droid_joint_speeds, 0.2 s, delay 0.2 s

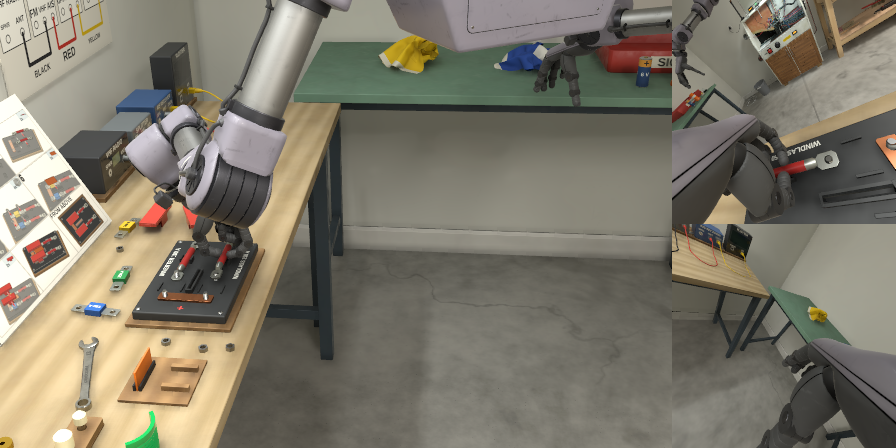R joints -26 60 114 34 -44 31, 408 -474 166, 0 0 -100, 100 0 0, 96, tips 15 -12 123, 26 105 124, 5 106 125, -16 106 122, -40 102 103. L joints -12 29 104 63 -94 -96, 284 331 33, 1 4 -100, 24 97 4, 0, tips 15 -35 108, 22 -56 110, 5 -44 64, -12 -42 58, -28 -40 52. Torso joints 622. Base. Camera -882 643 704, 81 -37 -46, -42 -91 -3

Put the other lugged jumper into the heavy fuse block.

[0.00, 0.00, 0.00, 0.00, 0.00, 0.00, 0.00, 0.000, 0.000, 0.000, 0.000, 0.000, 0.000, 0.000, 0.000, 0.000, 0.000, 0.000, 0.000, 0.000, 0.000, 0.000, 0.00, 0.00, 0.00, 0.00, 0.00, 0.00, 0.99, 0.000, 0.000, 0.000, 0.000, -0.005, 0.003, 0.000, 0.000, 0.000, 0.000, 0.000, 0.000, 0.000, 0.000, 0.000, 0.000, 0.000, 0.000, 0.00]
